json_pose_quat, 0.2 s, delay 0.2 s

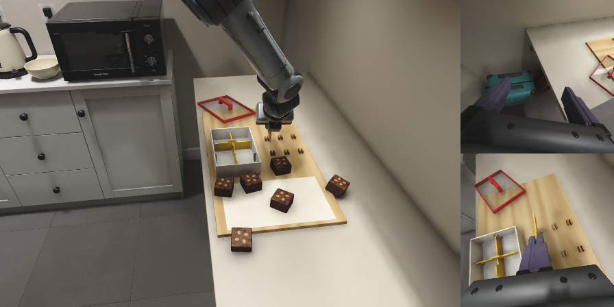R 382 -331 113, 30 61 -74, 90 -44 0, 2. L 523 385 221, 49 -54 -68, -74 -67 0, 94. Base. Camera -89 -1013 626, 36 71 -61, 89 -45 0
{"right": {"position": [0.382, -0.331, 0.113], "rotation": [0.192, -0.792, -0.492, -0.307], "gripper": 0.002}, "left": {"position": [0.523, 0.385, 0.221], "rotation": [0.161, 0.840, -0.370, 0.364], "gripper": 0.094}, "base": [0.000, 0.000, 0.000]}

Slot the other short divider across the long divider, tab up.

{"right": {"position": [0.357, -0.330, 0.113], "rotation": [0.146, -0.855, -0.368, -0.334], "gripper": 0.000}, "left": {"position": [0.524, 0.386, 0.221]}}
